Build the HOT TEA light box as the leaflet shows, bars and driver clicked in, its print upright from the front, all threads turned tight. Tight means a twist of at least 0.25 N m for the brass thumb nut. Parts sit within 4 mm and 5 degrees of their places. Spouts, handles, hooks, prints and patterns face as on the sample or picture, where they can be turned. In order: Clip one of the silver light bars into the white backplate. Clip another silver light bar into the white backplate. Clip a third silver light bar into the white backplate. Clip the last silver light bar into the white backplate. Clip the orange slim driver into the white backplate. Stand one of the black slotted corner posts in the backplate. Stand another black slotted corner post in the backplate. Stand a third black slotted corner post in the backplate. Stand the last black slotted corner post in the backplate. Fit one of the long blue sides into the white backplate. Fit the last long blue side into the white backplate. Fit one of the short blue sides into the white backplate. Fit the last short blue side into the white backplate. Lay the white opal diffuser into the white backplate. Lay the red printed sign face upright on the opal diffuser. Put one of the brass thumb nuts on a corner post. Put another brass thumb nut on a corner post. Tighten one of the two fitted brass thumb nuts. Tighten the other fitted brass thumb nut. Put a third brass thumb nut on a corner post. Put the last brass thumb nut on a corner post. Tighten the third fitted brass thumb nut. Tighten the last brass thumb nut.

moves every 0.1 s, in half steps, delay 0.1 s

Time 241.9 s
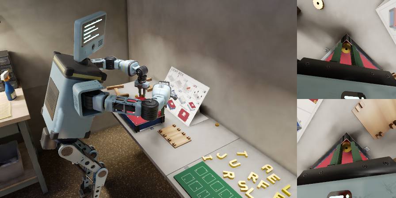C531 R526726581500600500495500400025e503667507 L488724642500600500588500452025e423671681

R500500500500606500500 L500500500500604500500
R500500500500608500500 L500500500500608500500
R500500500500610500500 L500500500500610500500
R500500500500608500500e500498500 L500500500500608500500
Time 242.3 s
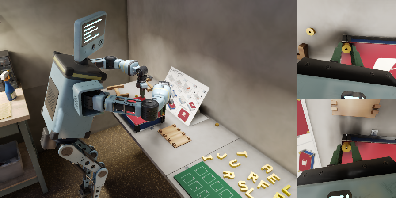C531 R526726581500600500428500431025e503668507 L488724641500600500531500405025e423670681

R500500500500610500500 L500500500500610500500
R500500502500610500500 L500500500500610500500
R500500500500608500500e502500504 L500500502500608500500
R500500500500608500500 L500500502500608500500
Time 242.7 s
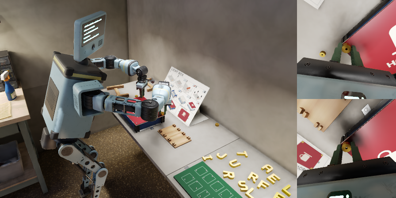C531 R526726581500600501400500505025e503668506 L488724641500600500452500412025e423669681

R500500500500608500500 L500500502500606500500
R502500500500610500500 L500500502500610500500
R502500500500608500500e500498500 L500500502500608500500
R502500500500608500500 L500500502500606500500
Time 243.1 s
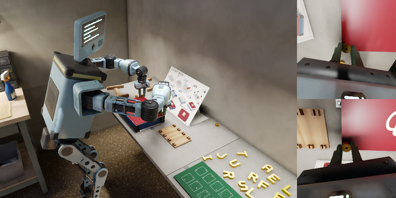C531 R526726581500600501434500575025e503669506 L488724641500600500404500473025e423669681

R502500500500608500500 L500500502500608500500
R502500500500608500500e500500500 L500500502500608500500
R502500500500608500500 L500500502500608500500
R502500500500610500500 L500500502500610500500
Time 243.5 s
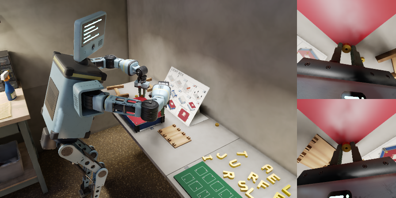C531 R526726581501600500506500600025e503669507 L488724641500600499413501549025e423668681

R502500500500610500500e500500500 L502500502500610500500
R502500500500602500500 L502500502500602500500
R502500500500562500500 L502500502500562500500
R502500500500524500500 L502500502500524500500
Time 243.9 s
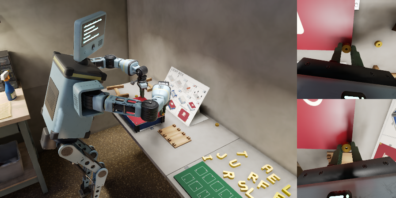C531 R526726581501600500573500569025e503669507 L488724641500600499470501595025e423668681

hold
hold
R502500500500488500510 L502500502500486500510
R502500500500470500500 L502500502500470500509
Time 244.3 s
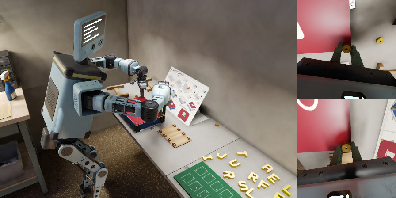C531 R526726581501600500575500566026e503669507 L488724641500600499473501596026e423668681

R500500500500438500500 L500500500500438500500
R498500500500408500500e500494500 L500500498500406500500
R498500500500392500500 L500500498500392500500
R500498500500388500500 L500500498500388500500
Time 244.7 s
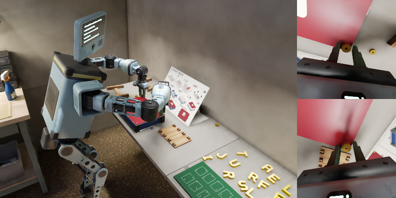C531 R526726581501600500533500594035e503669507 L488724642500600500429500570034e423668681

R500502500500388500500 L500502500500388500500
R500500500500390500500e502494502 L500500500500390500500
R500500500500388500500 L500500500500388500500e500496502
R500498500500390500500 L500500500500390500500
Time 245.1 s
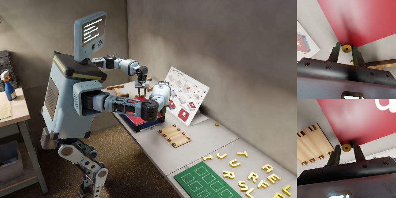C531 R526726581500600501453500588035e503668506 L488725642500600500400500495034e423669681

R500500500500390500500 L500498500500390500500
R500500500500388500500 L500500500500388500500
R500500502500388500500e500494500 L500500500500388498500
R500500500500388500500 L500500500500388500500
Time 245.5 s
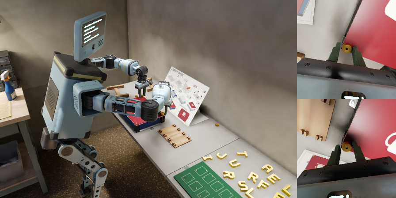C531 R526726581500600501403500526035e503668506 L488724642500600500435500424034e423668681

R500500500500388500500 L500500500500388500500
R500502500498390500500 L500500500500388500500
R500500500500390498500e502494504 L500500498500390500500
R500500500500388500500 L500500500500390500500
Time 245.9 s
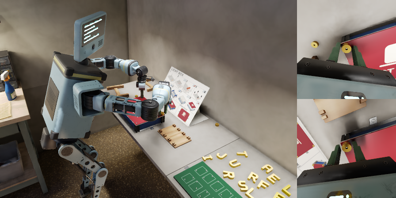C531 R526726581500600500415500447035e503668507 L488724641500600500512500401034e423669681

R500498500500388500500 L500500500500388500500
R500500500500388500500 L500500500500388500500
R500500500500388500500e500494498 L500500500500388500500
R500500500500388500500 L500500500500388500500
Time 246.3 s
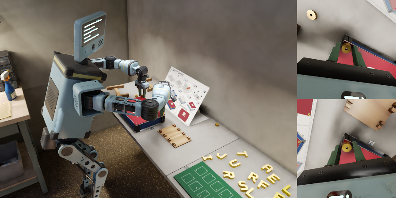C531 R526726581500600500481500402035e503668507 L488724642500600500580500441034e423670681

R500500500500390500500 L500500500500388500500
R500500500500398500481 L500500500500398500482
hold
R500500500500502500500e498494496 L500500500500502500500
